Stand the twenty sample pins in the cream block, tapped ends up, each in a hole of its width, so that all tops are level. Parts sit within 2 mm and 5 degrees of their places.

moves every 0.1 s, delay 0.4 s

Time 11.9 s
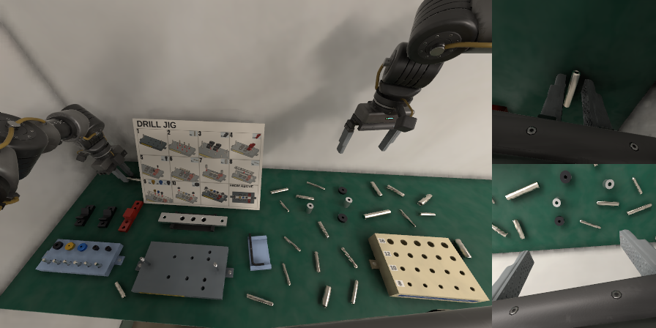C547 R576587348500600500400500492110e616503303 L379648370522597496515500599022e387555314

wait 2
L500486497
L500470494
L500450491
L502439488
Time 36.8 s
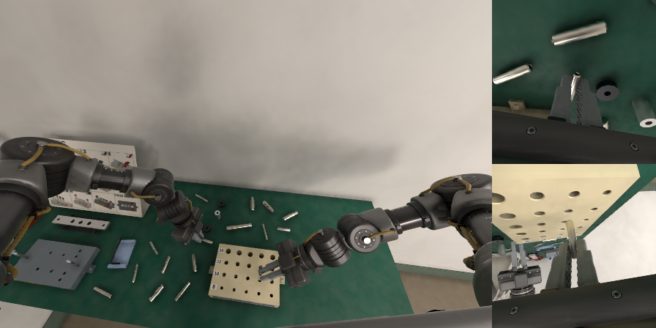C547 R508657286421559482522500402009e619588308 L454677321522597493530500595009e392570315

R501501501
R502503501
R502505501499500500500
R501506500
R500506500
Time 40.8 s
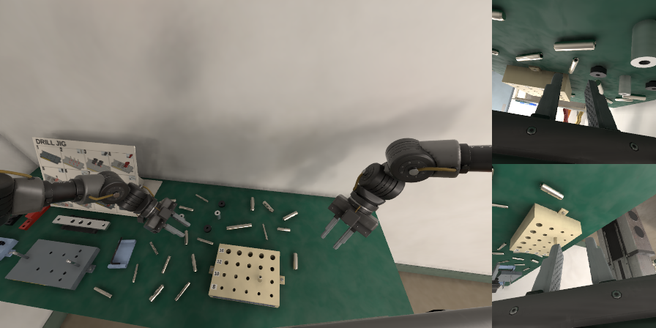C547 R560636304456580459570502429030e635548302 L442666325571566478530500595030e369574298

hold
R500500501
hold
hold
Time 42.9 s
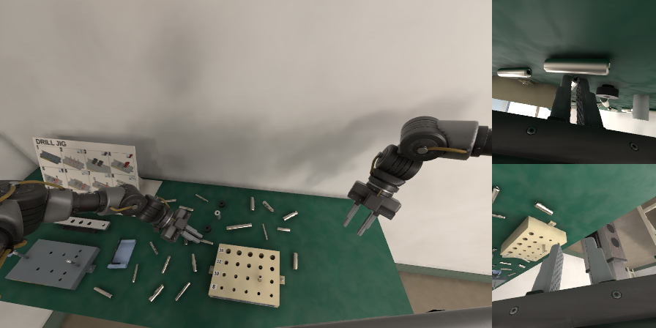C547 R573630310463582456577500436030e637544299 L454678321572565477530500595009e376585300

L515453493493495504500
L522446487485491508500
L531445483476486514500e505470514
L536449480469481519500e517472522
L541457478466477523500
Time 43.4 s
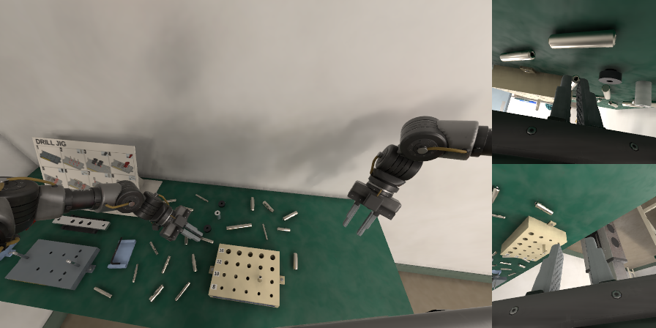C547 R573630310463582456576500436030e637544299 L455671320572566477529501596009e374581300

L543464476464475527500
L543472475465473530500
L542478475467472531500
L542484475470472533500
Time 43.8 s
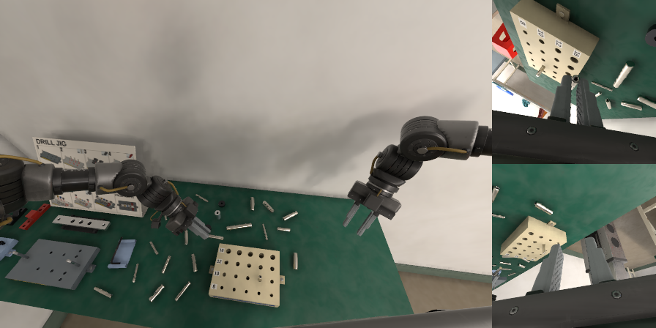C547 R573630310463582456577500436030e637543299 L468650313563571469504537593009e375570304

L542489476472472534500
L543494477474471536500
L543499476476470538500
L543506475479470540500
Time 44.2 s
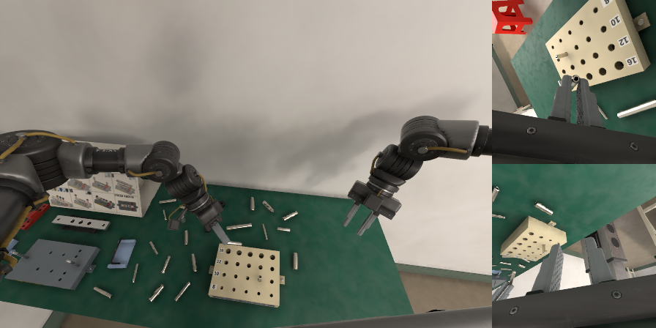C547 R573630310463582456577500436030e637543299 L484639304547575455453565559009e392565316

L543514475482472539500
L539526478487477533500
L531533483492484524500
L519533489496491513500
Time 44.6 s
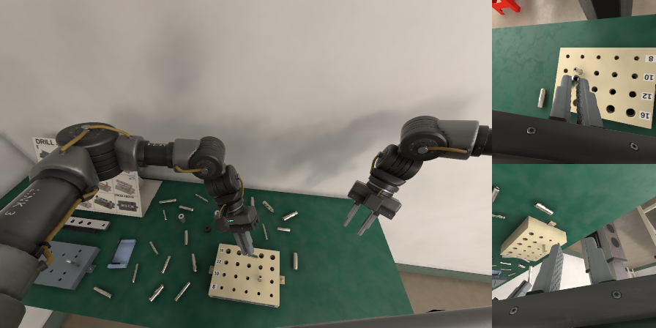C547 R573630310463582456577500436030e637543299 L501637294529577443410542511009e418566323

L509526494
L502515499
hold
hold
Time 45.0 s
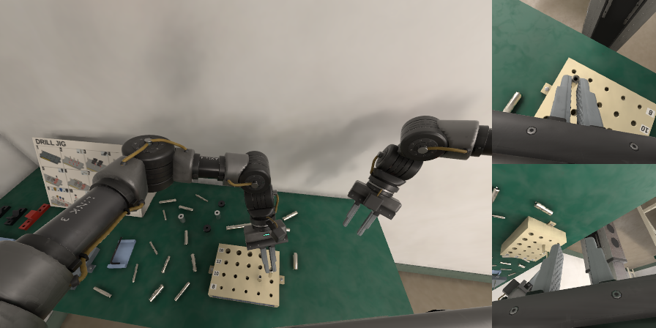C547 R573630310463582456577500436030e636543299 L515647286514575436402502480009e445574322

hold
L500500500
L500502500
L500504500
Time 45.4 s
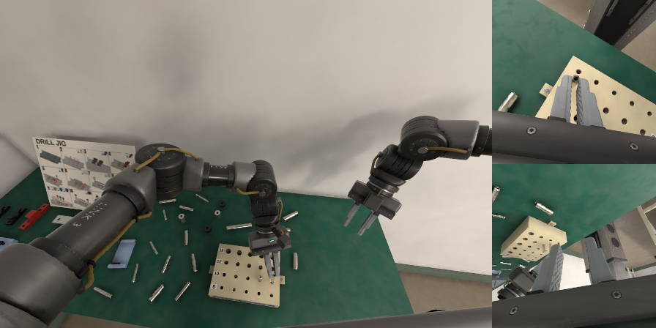C547 R573630310463582456577500436030e637543299 L517653286514575436402500479009e450578320

L500506500
L500506500500499500500
L500506500
L500506500
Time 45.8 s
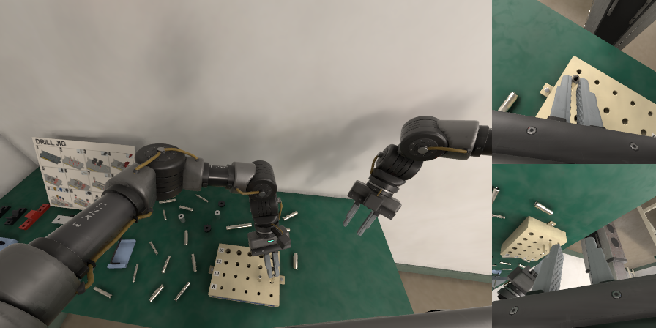C547 R573630310463582456577500436030e637543299 L517653286514575436402500479009e450578320

L499506500
L500505500
L500505500
L500506500
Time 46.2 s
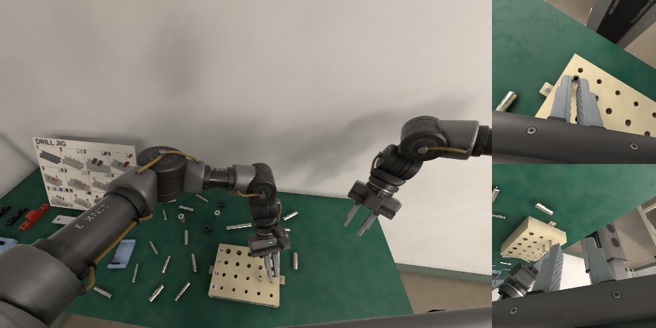C547 R573630310463582456576500436030e637543299 L517656286515575436403500478009e450580320

L500506500
L500506500
L500506500
L500506500
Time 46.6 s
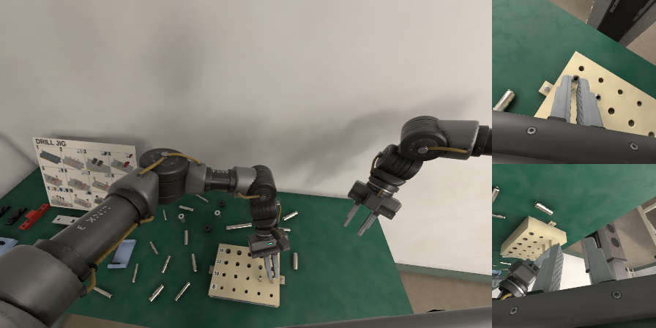C547 R573630310463582456576500436030e637543299 L517658286515575436402500478009e451581319

L500506500
L500506500
L500506500
L500505500
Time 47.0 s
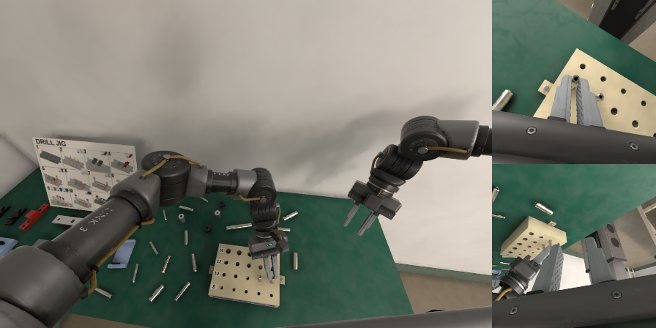C547 R573630310463582456576500436030e637543299 L517661286515575436403500478009e451582319

L500503500
hold
hold
L500501500500500500510
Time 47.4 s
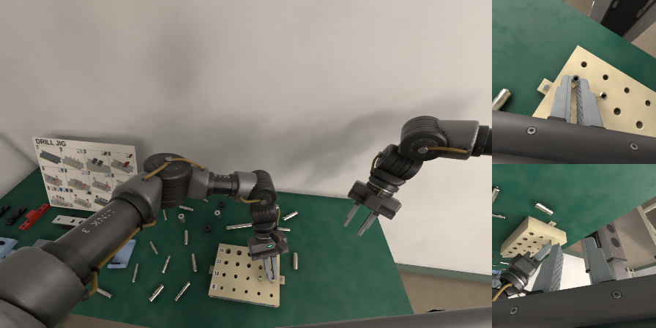C547 R573630310463582456576500436030e637543299 L517663286515575436403500478009e452583318

L500501500500500500507
hold
hold
R494503502500501500500 L499494501
R483509508499502499500 L498484505e498486506
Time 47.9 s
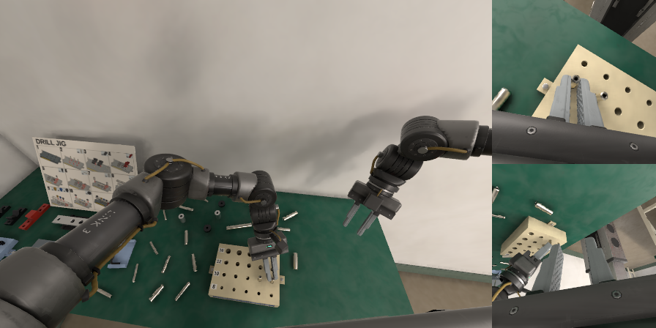C547 R573630310463582456576500436030e637543299 L517663286515575436403500478017e452584318

R470516514496510492500 L493477508501501498500
R460521520492523481500 L483476509503504495500
R457523521489534474500 L468478508507509488500
R459521520488538471500e453509540 L454477508514515479500
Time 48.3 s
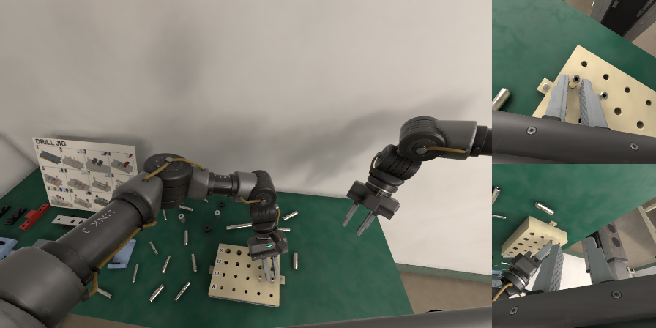C547 R571631310463582456576500435030e636544300 L517662286515575436403500478016e452584318

R464519517489541470500 L443478508519521473514
R467517516491541469500 L439480507522524472500
R469517515493542470500 L438483506524525473500
R471517515494543470500 L439485506525526475500
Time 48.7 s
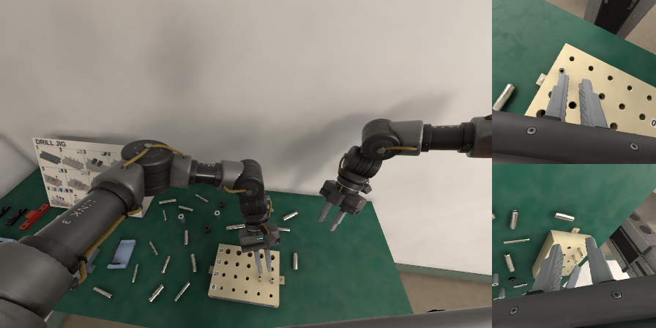C547 R557639317471585457548474416030e623548313 L509653289518578440402512486016e442577321

R471517515496544471500 L439486506526526478500
R470518516498544471500 L438487507527526480500
R468518516499543472500e446515516 L437487506528525482500
R465519517501543472500e440514513 L436488506528525484500
